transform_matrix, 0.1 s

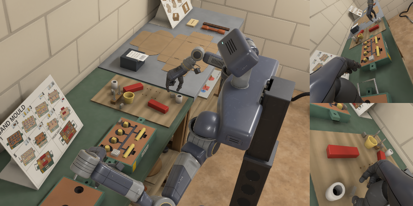R 406 -354 923, 0 0 -100, 81 59 0, 20, tips 15 22 124, 15 71 126, 7 44 74, -10 40 66, -21 39 59. L 391 422 1063, 6 -16 -98, -34 92 -17, 96, tips 15 12 123, 21 -106 124, 4 -106 125, -13 -107 122, -28 -104 102. Base. Camera -111 1221 2109, 29 -74 -61, -91 -41 7
right matrix: -0.591 0.807 -0.002 0.406 0.807 0.591 -0.001 -0.354 0.001 -0.002 -1.000 0.923; gripper: 0.020; thumb: 0.015 0.022 0.124; index: 0.015 0.071 0.126; middle: 0.007 0.044 0.074; ring: -0.010 0.040 0.066; little: -0.021 0.039 0.059
left matrix: -0.938 -0.342 0.056 0.391 -0.346 0.924 -0.164 0.422 0.005 -0.173 -0.985 1.063; gripper: 0.096; thumb: 0.015 0.012 0.123; index: 0.021 -0.106 0.124; middle: 0.004 -0.106 0.125; ring: -0.013 -0.107 0.122; little: -0.028 -0.104 0.102
base: 0.000 0.000 0.000

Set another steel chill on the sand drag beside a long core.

right matrix: -0.590 0.807 0.001 0.405 0.807 0.590 -0.001 -0.353 -0.001 0.000 -1.000 0.904; gripper: 0.021; little: -0.021 0.039 0.060
left matrix: -0.938 -0.342 0.055 0.390 -0.346 0.924 -0.164 0.422 0.005 -0.173 -0.985 1.063
